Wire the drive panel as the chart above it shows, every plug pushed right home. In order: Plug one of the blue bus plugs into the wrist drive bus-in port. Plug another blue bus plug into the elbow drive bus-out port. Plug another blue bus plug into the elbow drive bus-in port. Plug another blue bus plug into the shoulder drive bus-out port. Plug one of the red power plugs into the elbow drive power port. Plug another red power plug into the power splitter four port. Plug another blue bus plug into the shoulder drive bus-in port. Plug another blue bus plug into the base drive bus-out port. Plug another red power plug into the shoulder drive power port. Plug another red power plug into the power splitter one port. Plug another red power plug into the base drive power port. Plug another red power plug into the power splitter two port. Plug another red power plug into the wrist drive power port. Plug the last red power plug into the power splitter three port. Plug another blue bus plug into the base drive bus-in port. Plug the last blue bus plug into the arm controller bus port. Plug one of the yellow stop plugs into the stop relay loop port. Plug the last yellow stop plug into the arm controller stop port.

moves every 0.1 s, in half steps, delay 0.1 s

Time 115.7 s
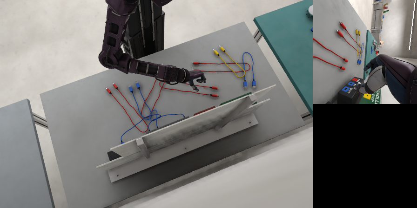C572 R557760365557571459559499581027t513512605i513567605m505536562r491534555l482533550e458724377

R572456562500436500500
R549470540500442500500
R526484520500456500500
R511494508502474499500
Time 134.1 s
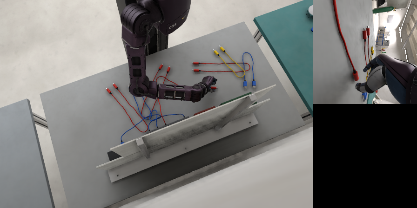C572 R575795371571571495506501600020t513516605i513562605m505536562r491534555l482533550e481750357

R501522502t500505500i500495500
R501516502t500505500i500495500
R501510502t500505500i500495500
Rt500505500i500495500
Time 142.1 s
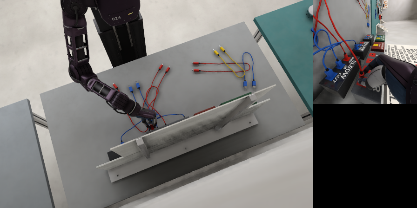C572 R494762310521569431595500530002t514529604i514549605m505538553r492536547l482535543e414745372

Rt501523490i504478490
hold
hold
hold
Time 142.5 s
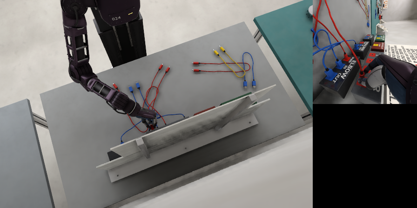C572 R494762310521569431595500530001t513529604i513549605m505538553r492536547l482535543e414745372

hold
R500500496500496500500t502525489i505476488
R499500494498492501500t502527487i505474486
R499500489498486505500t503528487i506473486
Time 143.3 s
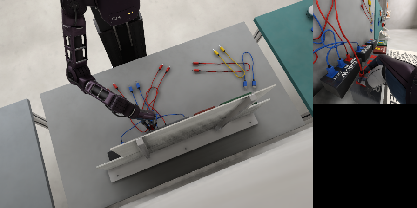C572 R494762309526570433590508543001t516530604i513549605m505538553r492536547l482535543e413741367

R503500476494486514500
R503500476496490509500
R505500475496496506500t498526487i506472485
Rt497525488
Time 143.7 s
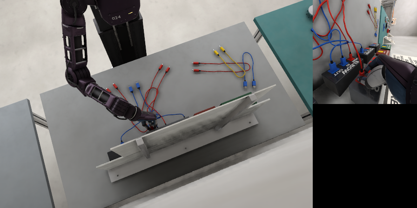C572 R495762308526570433585515550000t518531603i513550605m505538553r492536547l482535543e414738363

R505502479497502499500t499525487i506472485
R503502487500510491500
R500502496503518485500
R500502500506522481500
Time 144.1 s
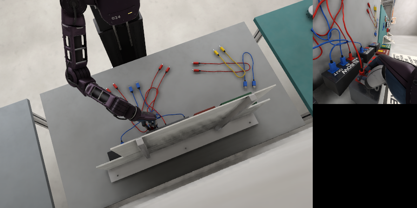C572 R494762308526569433588511545000t518532603i513551605m505538553r492536547l482535543e413739365

R500502504505518484500
hold
hold
R501500502500502500500t502523490i505475488
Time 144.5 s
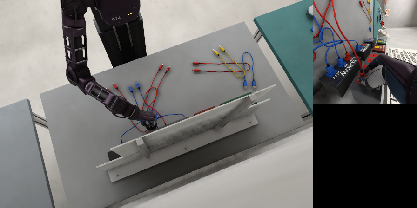C572 R494762308525569432592504539001t515531603i513551605m505538553r492536547l482535543e413742368

Rt502525488i505473486
Rt503526487i506472485
Rt503524489i505475488
Rt501512495i502487495
Rt499500500i501500500
Rt500498500i500502500
Rt500496500i500504500
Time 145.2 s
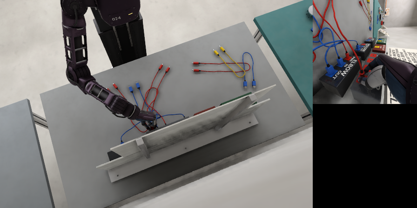C572 R494762308525569432592504538003t515529604i513553606m505538553r492536547l482535543e413742368

Rt499489500i499509499m500500502r500500501l500500501
Rt499482500i500517499m500500503r500497503l500500503
Rt498485501i499513500m500498506r500498505l501498503
Ri500507500m500499506r500499503l501498505
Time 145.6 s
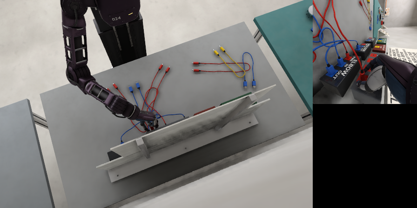C572 R494763308525569432593504538021t514517604i513564605m505538555r492534549l481535545e412742368

Rm500499506r500500502
Ri500499500r500500502l500499503
R497492515
R486480539r500500502l500500501
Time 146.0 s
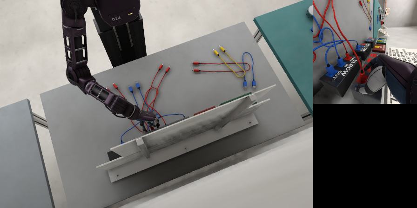C572 R494762309525569432592504538028t513511605i512568605m505536562r492534553l482533549e412742369

R468472566505504502500r500500502e462514531
R452470587514508506500e455514539
R437480597527514509500r500500502
R428494597540522513500e434490520
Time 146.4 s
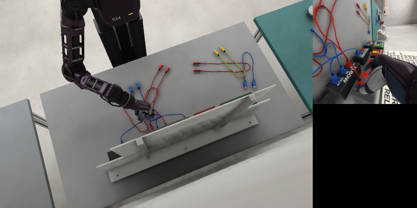C572 R487757322521574436594503535028t513511605i512567605m505536562r492534555l482533550e406744374

R421508592550526515500e414464499
R417520587555528515500e399440486
R414530582560528512500e400438497
R412536578563530508500e411450519
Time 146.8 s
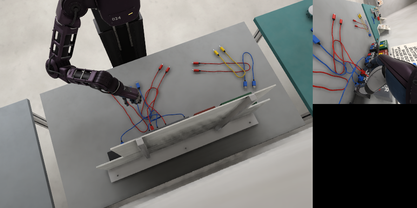C572 R469761343504594466599502517028t513511605i512567605m505536562r492534556l482533550e386736376

R411540577566532507500
R413544571569534503500
R416546563572536499500
R422544553572536495500
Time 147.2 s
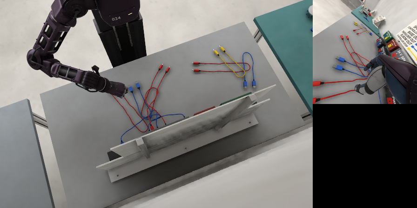C572 R453768357499600504600501498028t513511605i512567605m505536562r492534556l482533550e374730382

R436538542568534492500
R454530528564532490500
R471520515554528488500
R486512507544522489500
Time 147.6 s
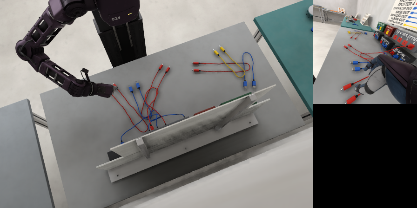C572 R441775366514585550596500473028t513511605i512567605m505536562r492534556l482533550e364724391

R495506503527514491500
R500502500513506495500
hold
hold
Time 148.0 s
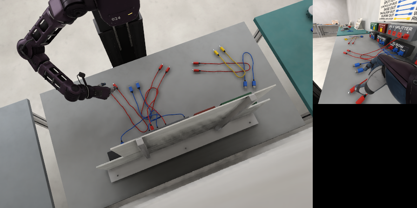C572 R441776366521577560594500467028t513511605i512567605m505536562r492534556l482533550e365725392

hold
B500500503
B499498511
B498495523
R501500502 B498493536
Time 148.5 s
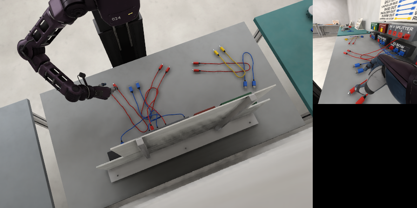C572 R442776366520578560595500469028t513511605i512567605m505536562r492534556l482533550e366725389

B497491548
B496489557
B496487565
B496485571
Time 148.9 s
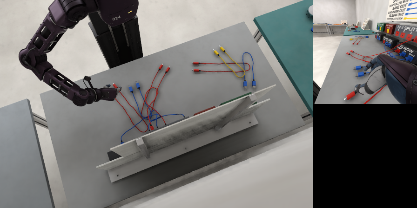C572 R448776365512578562598500481028t513511605i512567605m505536562r492534556l482533550e369725379

B496485575
R502500499 B496485577
B495485577
B495485574
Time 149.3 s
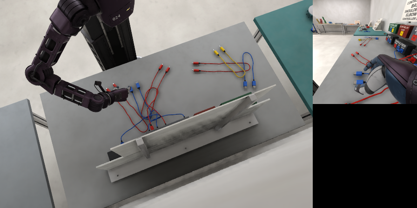C572 R461776364496578563600500506028t513511605i512567605m505536562r492534556l482533550e383725356

B496486571
B497487564
B497489555
B497491545
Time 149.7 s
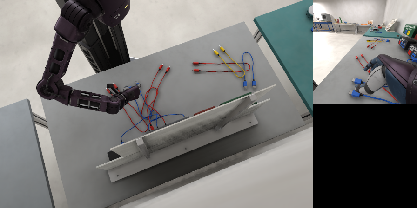C572 R470776366485578561597500524028t513511605i512567605m505536562r492534556l482533550e393725345

B497493534
B498496522
B500498510
hold
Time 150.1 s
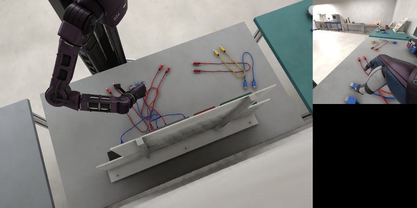C572 R476776368478578559594500535028t513511605i512567605m505536562r492534556l482533550e402725339

hold
hold
hold
R492526511
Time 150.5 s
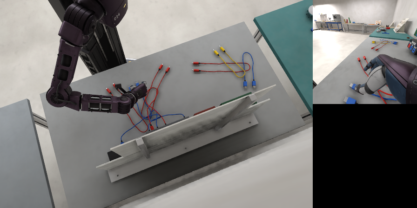C572 R476776368478578559594500535028t513511605i512567605m505536562r492534556l482533550e401725338

R487552518
R488566520
R494560514
R497540508
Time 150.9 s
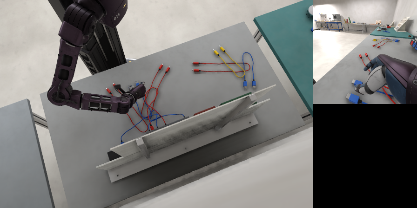C572 R474785371478577559594500535028t513511605i512567605m505536562r492534556l482533550e402730343

R500516504
hold
hold
hold
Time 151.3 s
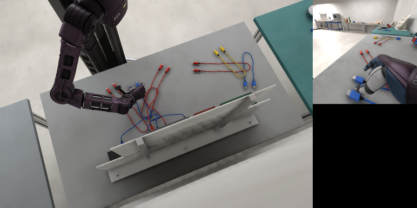C572 R473789371478578559594500535028t513511605i512567605m505536562r492534556l482533550e402731344

hold
R505510509t499505500i500495500
R506522517
R506530520498500501500i500495500
R505532518t500505500i500495500
